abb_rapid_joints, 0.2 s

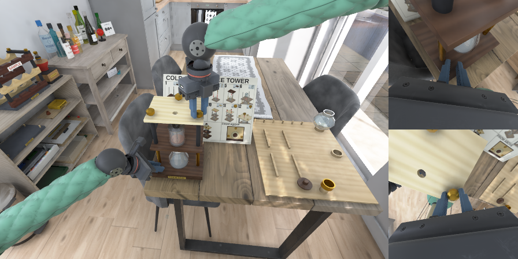R joints 123 34 -120 120 109 -69 49, 631 -68 291, 0 -1 -100, 45 -89 1, 27. L joints 27 47 -48 129 47 -58 7, 623 85 43, 41 -59 -70, -82 -57 0, 16. Torso joints 639. Base. Camera 144 -7 647, 75 -7 -66, -9 -100 0
T_ROB_R: MoveAbsJ [123.3,33.6,-119.6,120.2,109.4,-69.2,48.9], vmax, fine, tool0;
T_ROB_R: g_MoveTo 27.2;
T_ROB_L: MoveAbsJ [27.1,47.4,-47.8,128.7,47.5,-58.0,7.1], vmax, fine, tool0;
T_ROB_L: g_MoveTo 15.9;
Set_torso [639.1];
Set_base [0.0,0.0,0.0];

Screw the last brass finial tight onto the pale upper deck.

T_ROB_R: MoveAbsJ [125.7,32.2,-122.6,120.1,111.3,-66.8,73.7], vmax, fine, tool0;
T_ROB_R: g_MoveTo 21.1;
T_ROB_L: MoveAbsJ [27.1,47.2,-48.2,128.3,47.3,-58.3,7.1], vmax, fine, tool0;
